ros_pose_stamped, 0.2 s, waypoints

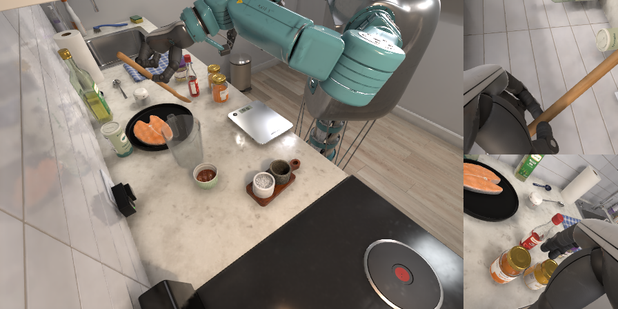R 403 76 238, 0 0 -100, 100 0 0, 96, tips 15 -12 123, 21 106 124, 4 106 125. L 557 493 333, 30 73 -62, -95 26 -15, 0, tips 19 -36 105, 19 -56 106, 6 -45 63. Camera 285 876 579, 16 -63 -76, -98 -19 -5
right_pose: {position: {x: 0.4026, y: 0.0759, z: 0.2379}, orientation: {x: 0.707, y: 0.707, z: 0.000, w: 0.000}}
right_gripper: {position: 0.0960}
right_thumb: {thumb_x: 0.0150, thumb_y: -0.0120, thumb_z: 0.1231}
right_index: {index_x: 0.0212, index_y: 0.1056, index_z: 0.1243}
right_middle: {middle_x: 0.0040, middle_y: 0.1063, middle_z: 0.1253}
left_pose: {position: {x: 0.5571, y: 0.4927, z: 0.3332}, orientation: {x: -0.570, y: 0.695, z: 0.210, w: 0.385}}
left_gripper: {position: 0.0000}
left_thumb: {thumb_x: 0.0187, thumb_y: -0.0365, thumb_z: 0.1054}
left_index: {index_x: 0.0190, index_y: -0.0563, index_z: 0.1065}
left_middle: {middle_x: 0.0064, middle_y: -0.0447, middle_z: 0.0625}

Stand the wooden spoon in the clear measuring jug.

right_pose: {position: {x: 0.4027, y: 0.0757, z: 0.2380}, orientation: {x: 0.707, y: 0.707, z: 0.000, w: 0.000}}
left_pose: {position: {x: 0.5763, y: 0.4975, z: 0.3340}, orientation: {x: -0.512, y: 0.689, z: 0.285, w: 0.426}}
left_gripper: {position: 0.0002}
left_thumb: {thumb_x: 0.0210, thumb_y: -0.0528, thumb_z: 0.0963}
left_index: {index_x: 0.0226, index_y: -0.0387, index_z: 0.0939}
left_middle: {middle_x: 0.0064, middle_y: -0.0443, middle_z: 0.0627}
